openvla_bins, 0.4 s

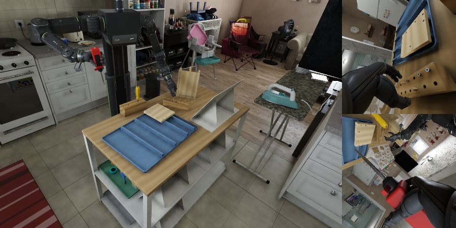R -378 -277 1069, 69 47 -56, 72 -35 59, 30, tips 12 -1 106, 22 45 100, 4 38 100, -12 39 99, -24 48 90. L 19 -159 1537, 40 76 51, -11 -51 85, 46, tips 13 -9 105, 20 -69 106, 5 -67 105, -9 -33 56, -18 -33 50. Base. Camera 1646, 7 -82 -57

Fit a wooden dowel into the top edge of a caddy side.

128 128 128 128 128 128 48 128 128 128 128 128 128 128 128 128 128 128 128 128 128 128 133 132 130 126 71 168 76 128 124 128 128 135 128 128 134 128 128 128 128 128 128 128 128 128 128
